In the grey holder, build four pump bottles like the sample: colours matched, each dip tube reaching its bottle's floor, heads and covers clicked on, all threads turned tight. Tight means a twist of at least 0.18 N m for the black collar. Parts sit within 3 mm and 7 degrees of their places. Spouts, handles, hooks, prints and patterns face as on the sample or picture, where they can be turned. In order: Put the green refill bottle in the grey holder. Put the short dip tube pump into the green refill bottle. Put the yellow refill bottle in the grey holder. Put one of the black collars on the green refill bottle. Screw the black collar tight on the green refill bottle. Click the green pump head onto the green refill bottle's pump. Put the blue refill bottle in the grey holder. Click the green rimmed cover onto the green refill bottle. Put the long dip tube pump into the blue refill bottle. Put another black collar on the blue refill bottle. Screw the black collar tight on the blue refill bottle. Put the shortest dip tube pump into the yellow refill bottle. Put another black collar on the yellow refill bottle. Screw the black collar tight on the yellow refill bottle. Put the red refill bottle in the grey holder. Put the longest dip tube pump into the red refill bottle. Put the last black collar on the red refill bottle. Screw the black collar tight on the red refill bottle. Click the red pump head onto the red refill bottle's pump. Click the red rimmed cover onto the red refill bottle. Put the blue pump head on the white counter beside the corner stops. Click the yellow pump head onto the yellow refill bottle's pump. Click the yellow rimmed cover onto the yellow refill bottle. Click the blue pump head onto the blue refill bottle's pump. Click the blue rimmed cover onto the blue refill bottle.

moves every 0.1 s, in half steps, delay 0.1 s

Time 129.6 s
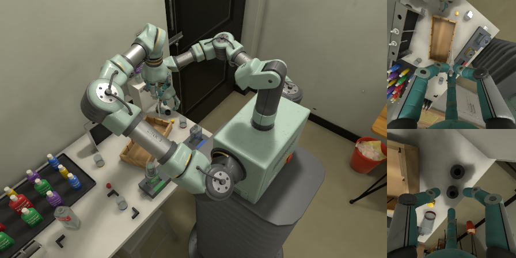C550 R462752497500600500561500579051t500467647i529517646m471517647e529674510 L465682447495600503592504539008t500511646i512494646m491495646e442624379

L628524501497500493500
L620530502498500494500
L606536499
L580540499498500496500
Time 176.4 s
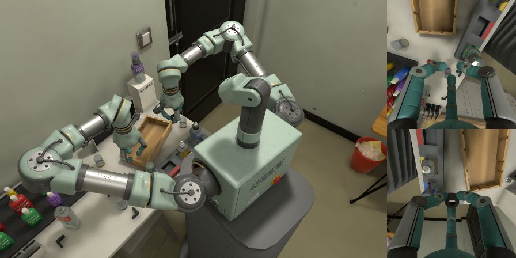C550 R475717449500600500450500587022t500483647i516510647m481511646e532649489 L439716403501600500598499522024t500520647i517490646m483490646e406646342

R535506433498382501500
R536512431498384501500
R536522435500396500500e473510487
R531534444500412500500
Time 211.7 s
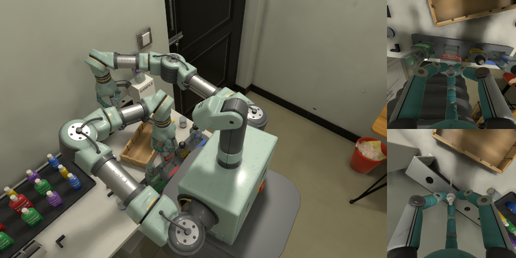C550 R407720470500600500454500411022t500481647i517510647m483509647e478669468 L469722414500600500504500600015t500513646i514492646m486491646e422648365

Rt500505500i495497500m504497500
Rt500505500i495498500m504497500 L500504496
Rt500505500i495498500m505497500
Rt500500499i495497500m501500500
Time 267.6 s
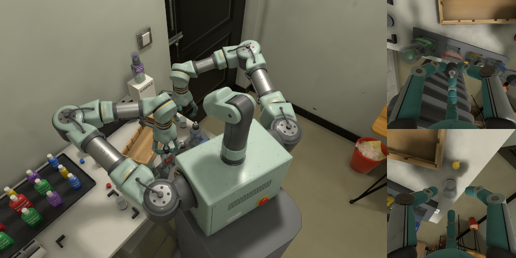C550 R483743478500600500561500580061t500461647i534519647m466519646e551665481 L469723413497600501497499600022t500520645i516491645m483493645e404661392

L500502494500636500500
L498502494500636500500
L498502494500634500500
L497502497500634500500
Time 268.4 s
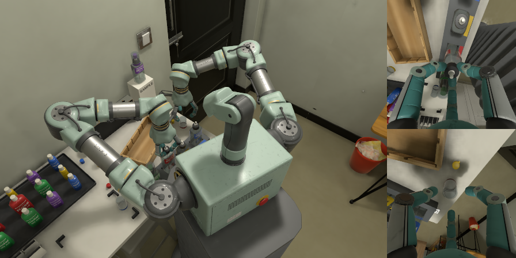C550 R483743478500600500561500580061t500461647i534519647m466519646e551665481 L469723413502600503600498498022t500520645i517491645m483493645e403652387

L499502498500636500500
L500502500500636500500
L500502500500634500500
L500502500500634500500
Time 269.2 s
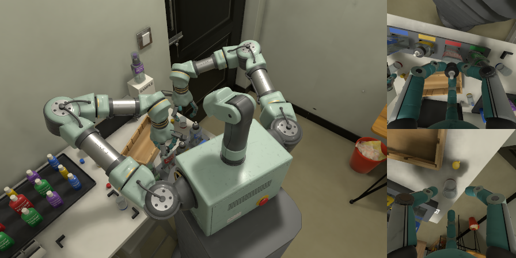C550 R483743478500600500561500580061t500461647i534519647m466519646e551665481 L469723414503600499504499400022t500520645i517491646m483493645e405646386

L501502497500548500500
Li487510493m515505493
hold
hold
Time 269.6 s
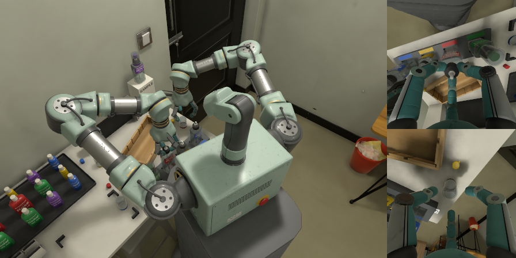C550 R483743478500600500561500580061t500461647i534519647m466519646e551665481 L469723414503600498456499410022t500520645i517491646m484492645e406645387

L501502497500496500500t500494498i493505497m507503497
L501502497499490503500t500501500i499500500m500501500
L500500496501474502500t500502500i501499500m498500500
L502500495502458504500t500503500i502499500m498499500
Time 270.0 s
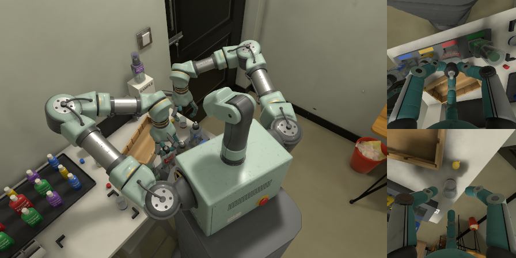C550 R483743478500600500561500580061t500461647i534519647m466519646e551665481 L469723414503600498458499409023t500520646i518491646m483491645e406645387

L501500493502426504500
L504498494502396504500m499500500
L502498495502374504500
L503496497501368502500i501499500m499500500
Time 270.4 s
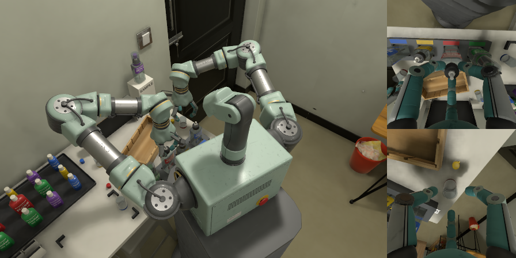C550 R483743478500600500561500580061t500461647i534519647m466519646e551665481 L469723414501600499486499401028t500523646i520490646m482490645e406646387

L501498497500366500500e496514502
L502498499500366500500m499499500
L501498497500366500500i501499500m499498501
L501498497500368500500t500501501m499498501
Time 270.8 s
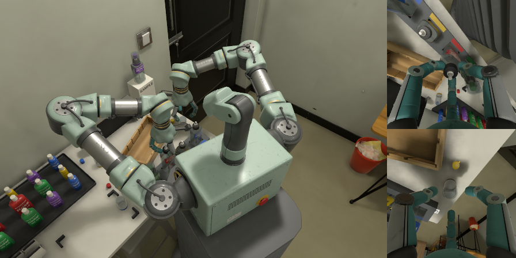C550 R483743478500600500561500580061t500461647i534519647m466519646e551665481 L469723413500600500569500428029t500523646i521489646m481490645e406648388

L501498497500368500500m499498501
L501498497500366500500t500501501m499499501
L502498499500366500500t500501500
L501498497500366500500i501499500m499499500
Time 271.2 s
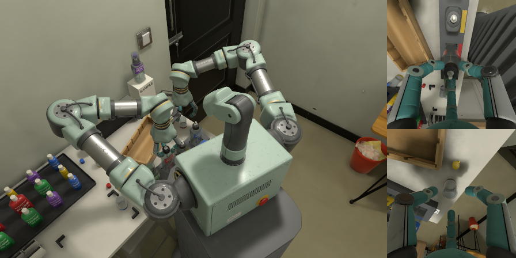C550 R483743478500600500561500580061t500461647i534519647m466519646e551665481 L469723413500600500600500500032t500524646i521488646m480488646e405652389

L501498497500368500500
L501498497500366500500
L503498497500366500500
L501498497498366501500
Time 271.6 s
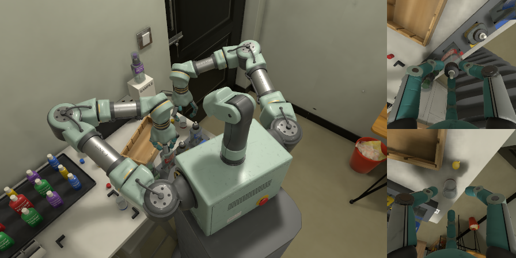C550 R483743478500600500561500580061t500461647i534519647m466519646e551665481 L469723413501600500569499572034t500525646i522488646m479488646e404657389

L501498497498368501500
L502498499500368500500
L504498498500368500500
L504498498500366500500
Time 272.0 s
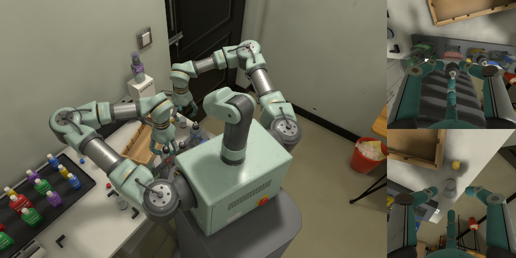C550 R483743478500600500561500580061t500461647i534519647m466519646e551665481 L469723413501600500495500600034t500525646i522487646m479488646e403662390

L501498497498366501500
L501498497500366500500
L501498497500368500500
L501498497500368500500
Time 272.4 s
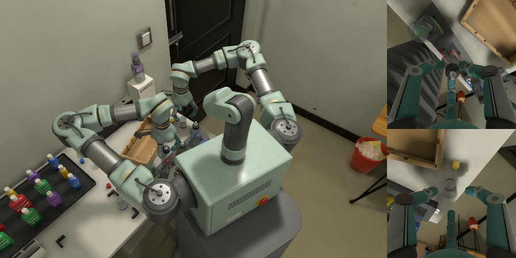C550 R483743478500600500561500580061t500461647i534519647m466519646e551665481 L469723413501600500424501565034t500525646i522487646m479488646e403668391

L501498497498368501500
L501498497498366501500
L502498499500366500500
L502498499500374500500
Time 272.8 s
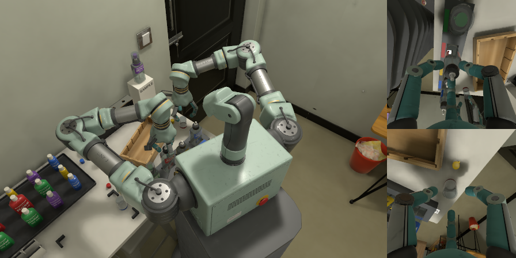C550 R483743478500600500561500580061t500461647i534519647m466519646e551665481 L469723413500600500400500491034t500525646i522487646m479488646e403674393

L503498497500412500500
hold
L501498497500488500500
hold
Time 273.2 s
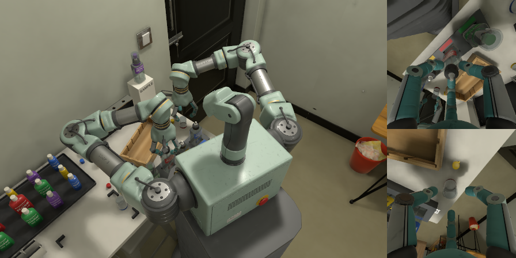C550 R483743478500600500561500580061t500461647i534519647m466519646e551665481 L469723413501600500422500437034t500525646i522487646m479488646e404679394

hold
L501498497500506500500t500496500i496502500m503502500
L501498497501510502500
L501498497501516502500t500496500m503502500
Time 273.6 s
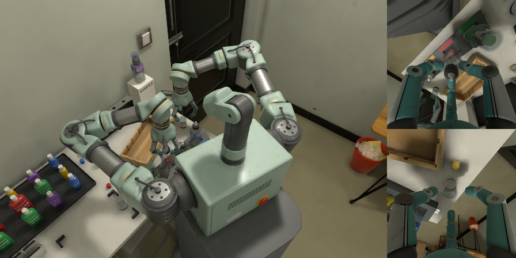C550 R483743478500600500561500580061t500461647i534519647m466519646e551665481 L469723413501600500423500436034t500525646i522487646m479488646e404679394

L504498498500526500500t500496500i496502500m504502500
L504498498500558500500t500496500i496502500m504502500
L502498499500592500500t500498500i501500500m499500500
L501498497500616500500t500496498i495504497m506503497
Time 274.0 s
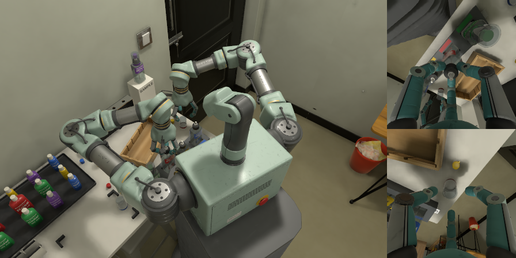C550 R483743478500600500561500580061t500461647i534519647m466519646e551665481 L469723413500600500416500446025t500520646i518489647m482490647e404678394

L501498497500626500500t500492496i489508494m513506494
L501498497500628500500
L501498497500628500500
L501498497500626500500i489506495
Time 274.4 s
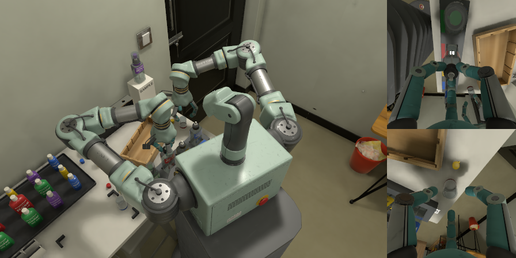C550 R483743478500600500561500580061t500461647i534519647m466519646e551665481 L469724413500600500402500521023t500518646i517490646m482491646e403671392

L501498497500626500500m512505494
L501498497502628499500t500492496i488506494
L501498497502628499500i488507494m513505494
L501498497500628500500
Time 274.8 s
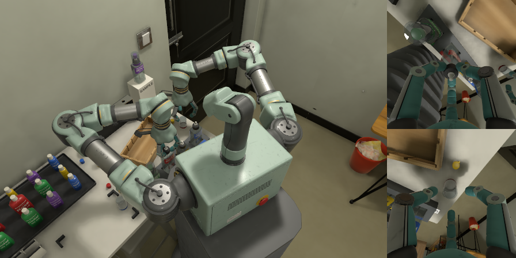C550 R483743478500600500561500580061t500461647i534519647m466519646e551665481 L469724414500600500444500583023t500518646i517490646m483491646e403665391

L501498497500626500500t500491496i487508493m514506493
L501496497500626500500
L502498499500628500500i486508493m515507493
L501496497500628500500t500490496
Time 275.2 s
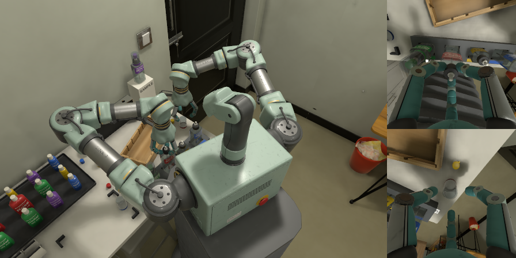C550 R483743478500600500561500580061t500461647i534519647m466519646e551665481 L469724413500600500509500600022t500518646i517490646m483490646e403660390

L503498497500628500500
L503498497502626499500t500489495i485508492m516507492
L501498497502628499500
L502498499500628500500
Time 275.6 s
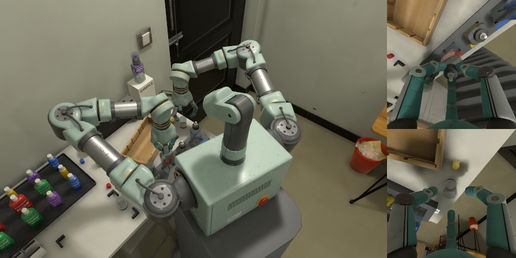C550 R483743478500600500561500580061t500461647i534519647m466519646e551665481 L469724413500600500582500558022t500518646i517490646m483490646e404655389

L501498497500628500500
L502498499500628500500
L501498497500628500500
L501498497500626500500
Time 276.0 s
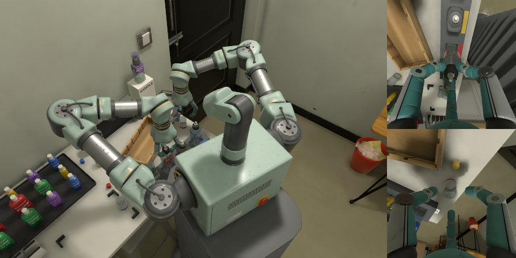C550 R483743478500600500561500580061t500461647i534519647m466519646e551665481 L469724413500600500600500494022t500518646i517490646m483490646e405651389

L501498497500626500500
L501498497500628500500
L501498497500628500500
L502498499500628500500
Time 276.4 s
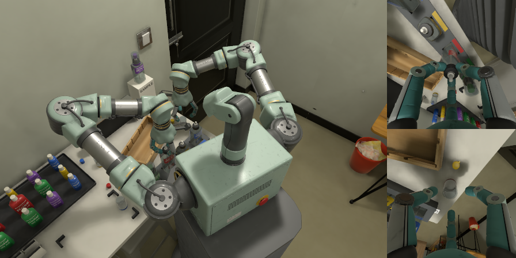C550 R483743478500600500561500580061t500461647i534519647m466519646e551665481 L469724413500600500560500420022t500518646i517490646m483490646e406648388

L502498499500628500500t500490495m517507491
L502498499500628500500
L501498497500620500500
L501498497500584500500
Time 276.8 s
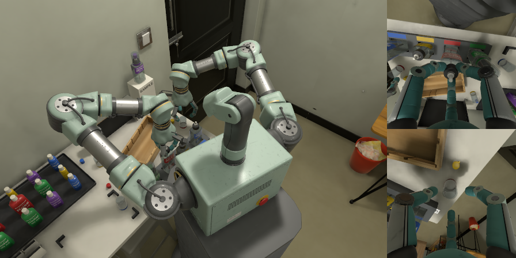C550 R483743478500600500561500580061t500461647i534519647m466519646e551665481 L469724414500600500486500401022t500518646i517490646m483490646e407645388

hold
L503498497500512500500
hold
hold
